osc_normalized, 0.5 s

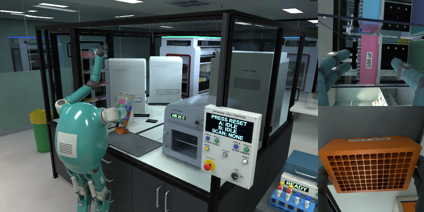R 594 16 40, 17 -5 -98, 33 95 1, 126, tips 0 -76 145, 12 75 146, -12 75 146. L 514 255 815, 62 77 -10, -3 -11 -99, 67, tips 0 42 145, 12 -42 147, -12 -42 146. Base. Camera -1442 -1201 938, 90 35 -26, 37 -93 1

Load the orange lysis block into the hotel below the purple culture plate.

[0.007, -0.003, 0.001, 0.000, 0.000, 0.000, -0.96, 0.000, 0.035, 0.003, 0.000, -0.032, -0.005, 0.000, -0.021, 0.001, -0.025, -0.059, 0.001, 0.000, 0.000, -0.083, 0.10, 0.000, -0.057, 0.000, 0.000, 0.040, 0.000, 0.000, 0.039, 0.000, 0.000, 0.000, 0.000]
